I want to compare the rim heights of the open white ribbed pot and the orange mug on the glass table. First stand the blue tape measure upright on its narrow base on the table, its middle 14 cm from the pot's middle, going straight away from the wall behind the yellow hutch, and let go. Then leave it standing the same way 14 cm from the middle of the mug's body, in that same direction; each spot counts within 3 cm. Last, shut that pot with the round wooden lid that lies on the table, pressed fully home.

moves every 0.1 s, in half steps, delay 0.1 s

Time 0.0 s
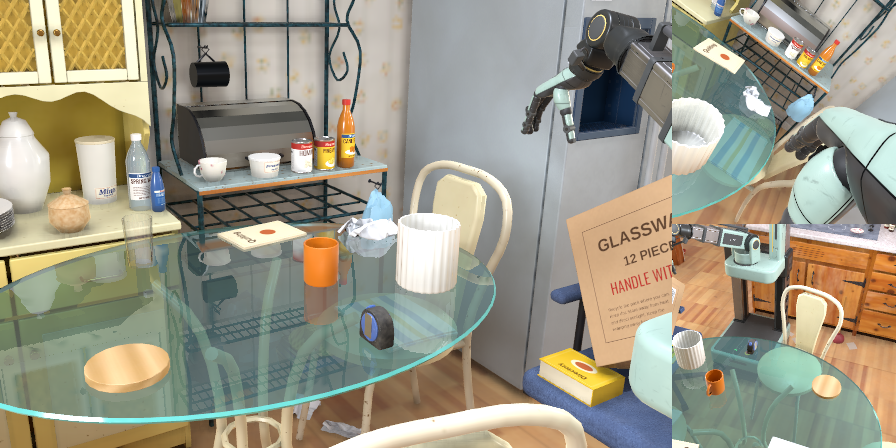C518 R610561589500600500449500586096t515488623i521606624m504606625r487607622e631520544

hold
R490504495500496500500t500503501i500497501m500496500r500496500
R474514483502488499500t500507501i500493501m500493500r500493500
R450526467502476499500t500510501i500490501m500490500r500491500
R429536453504466499500t500510500i500490500m500490500r500490500
R414542443504460499500t500510500i500491500m500490500r500490500
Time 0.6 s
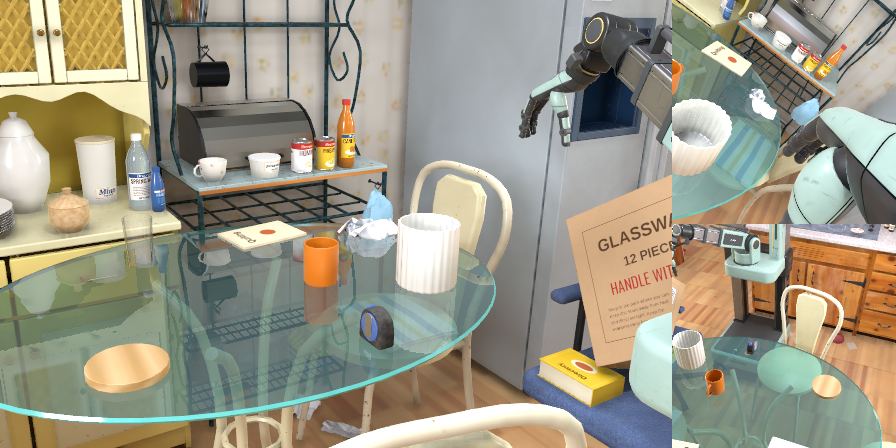C518 R606563586500600501444500583088t515495624i521598626m504599625r488599622e629522543

R405546437506456500500t500506500i500496500m500490500r500490500
R402550434506454500500t500510500i500495500m500497500r500494500
R402550432504452501500t500502500i500499500r500499500
R400552432504452499500t500502500i500497500m500498500r500499500
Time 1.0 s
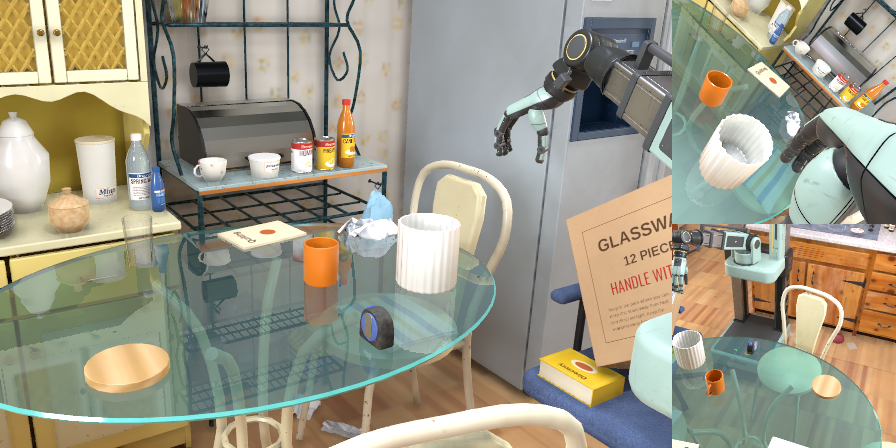C518 R589572575501600505424498564065t515508624i521588626m504588625r488587622e619531535

R400550434504452499500t500509500i500495500m500496500
R400550434504452501500t501521498i500489500m500493499
R402550434504454501500t500498500i500499500m500499500
R402550434504454501500i500503500
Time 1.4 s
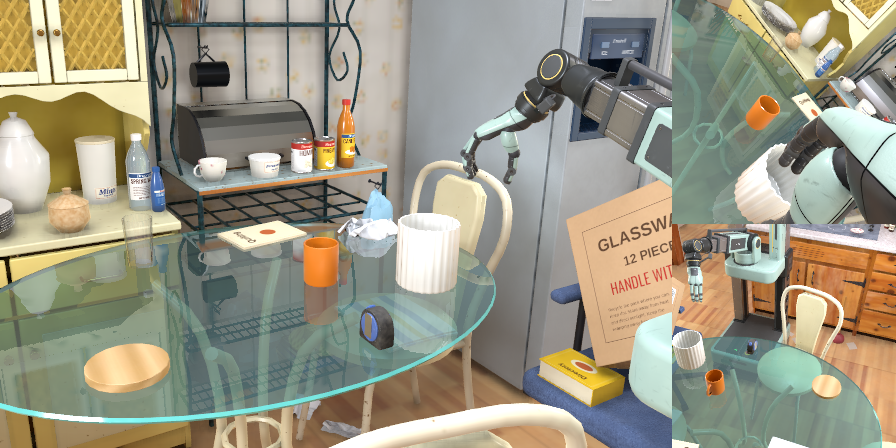C518 R573580564500600507409497541046t516521624i521580626m504583625r488586622e608538530

R402550434506454500500
R400552434504452501500
R400552434504452501500t500499500
R403554435504452499500
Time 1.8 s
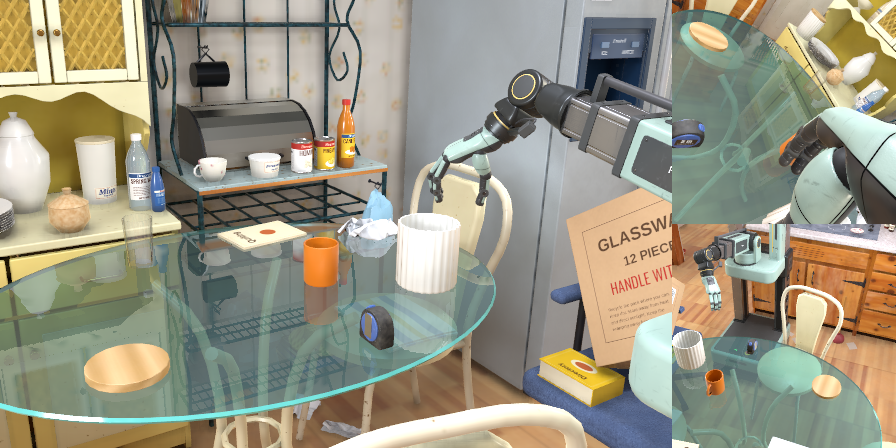C518 R556589553498599510401497515061t515508625i521585626m504585625r488586622e597545526

R405556437504452499500
R410562439504452499500
R416572444504452501500
R422580449504454501500
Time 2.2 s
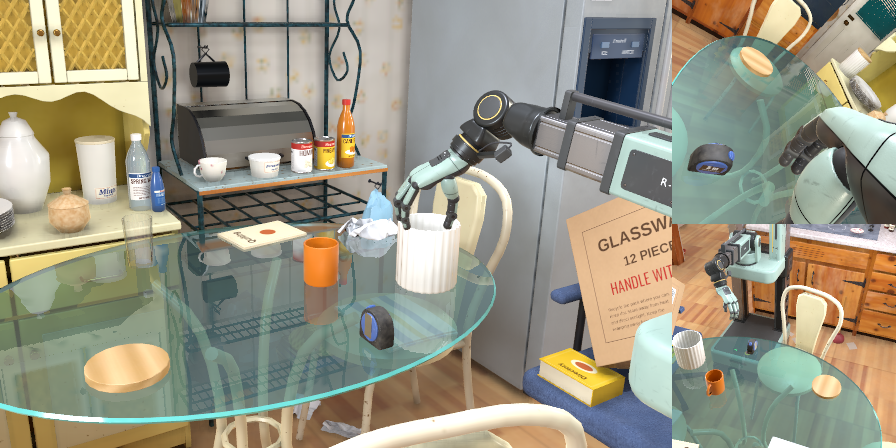C518 R540599542496599513401498487061t515508625i521585626m504585625r488586622e584553524

R427586451504454501500
R434590455504454501500
R442594461504456499500
R453584468504462499500
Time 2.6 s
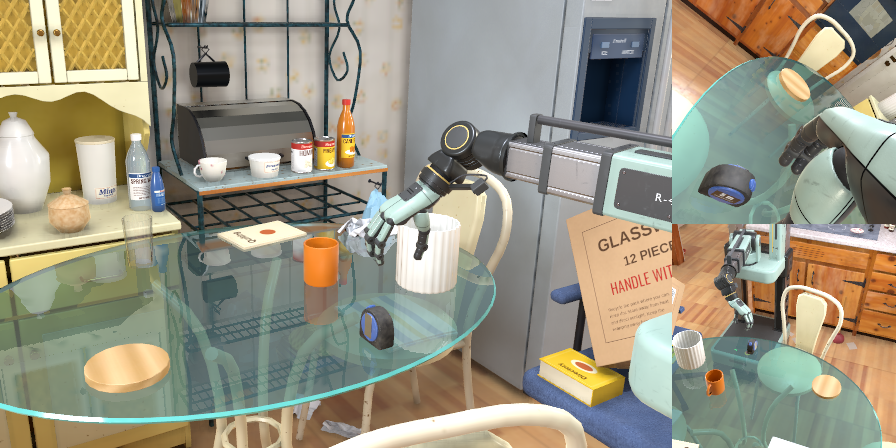C518 R528613534493599514408499461061t515508625i521585626m504585625r488586622e572565523

R463570476502470499500
R476544484502480499500
R489524493
hold
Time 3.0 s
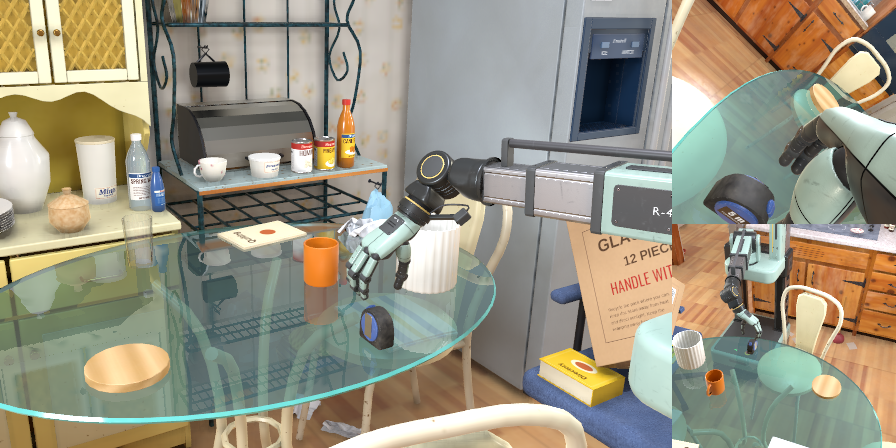C518 R522624530491599515415500447061t515508625i521585626m504585625r488586622e567572524

hold
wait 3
R501496502
hold
hold
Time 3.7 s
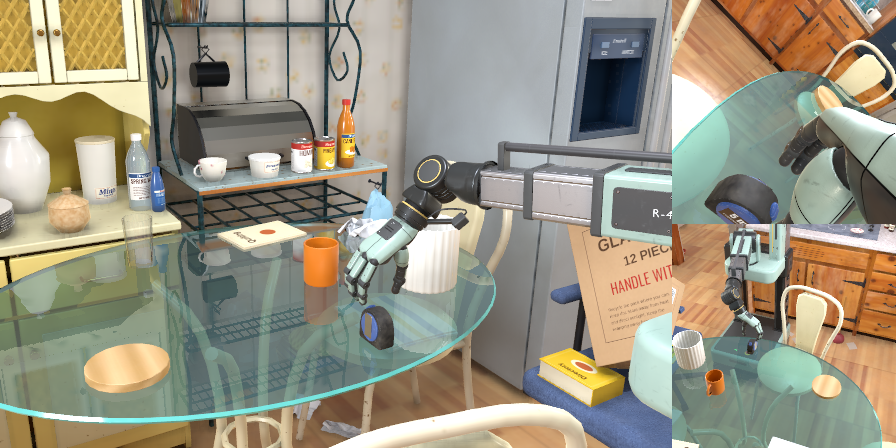C518 R522625530491599515416501446061t515508625i521585626m504585625r488586622e566572524

R501498502
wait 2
R502516499501498502500
R502536499t500501500i500499500m500498500r500498500
R504558499t500505500i500496500m500495500r500495500
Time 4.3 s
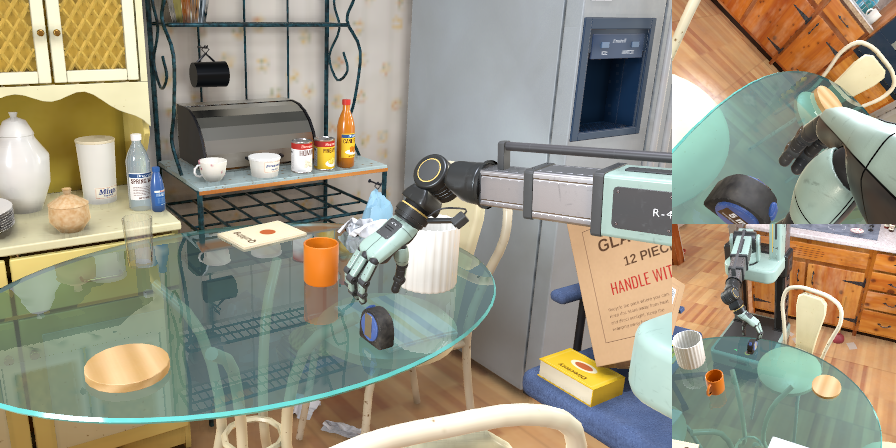C518 R522626530491598515416500445061t515508625i521585626m504585625r488586622e566574524

R502568499m500495500r500495500
R502564499t500504500i500495500m500495500r500495500
R502554499t500504500i500495500m500496500r500495500
R502534499t500504500i500496500m500497500
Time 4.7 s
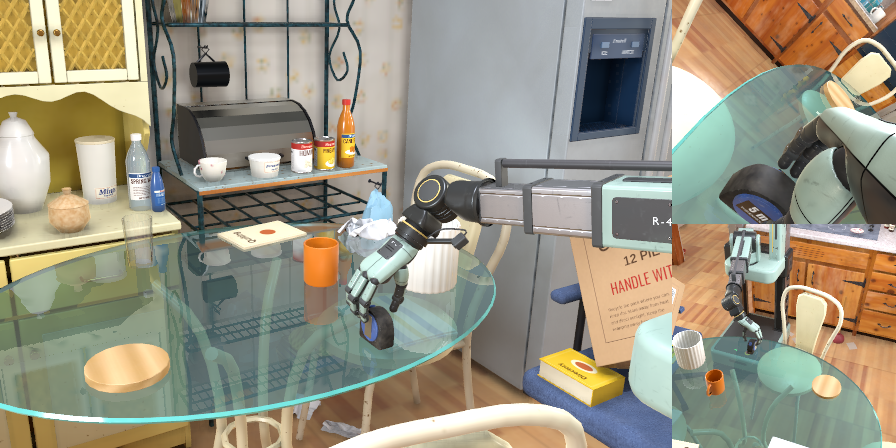C518 R522636530490598515416500445052t515513625i521581626m504580625r488581622e566581524

Rt500501500i500499500m500499500
Rt500508499i500495499m500497499
Rt500502500i500497500m500498500r500498500
Rt500504500i500495500m500495500r500495500
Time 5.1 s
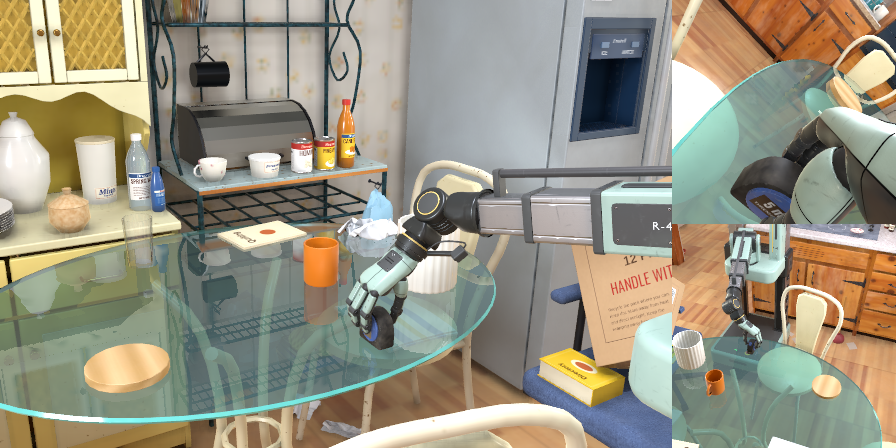C518 R522640529490598515416500445044t515517624i521576625m504576625r488577622e566585524

Rt500503500i500496500r500495500
Rt500504500i500495500m500495500r500495500
Rt500504500i500499500m500495500r500495500
Rt500504500i500501500m500495500r500495500
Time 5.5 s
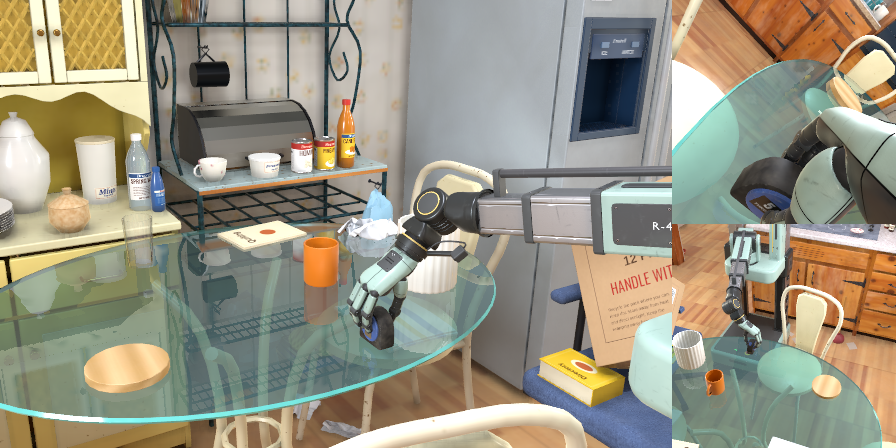C518 R522640529490598515416500445034t515522624i521571625m504571625r488572622e566585524

Rt500504500m499500500r500495500
Rt500501500i500499500m500499500r500496500
Rt500509498i500494499m500497499r500498499
Rt501517496i500489498m501495499r500496499
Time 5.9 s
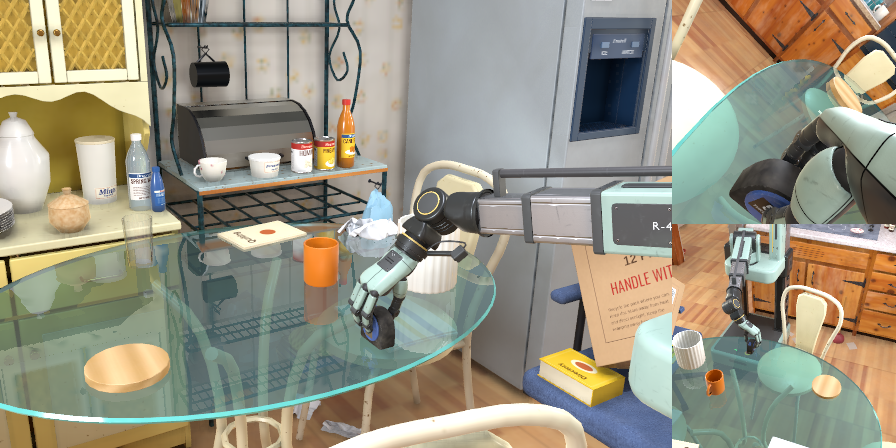C518 R522640529490598515416500445031t515524625i521571625m504569625r488567622e566585524

Rt501521494i500489497m500494498
hold
Rt501521494i499488497m500492498r500496499
hold
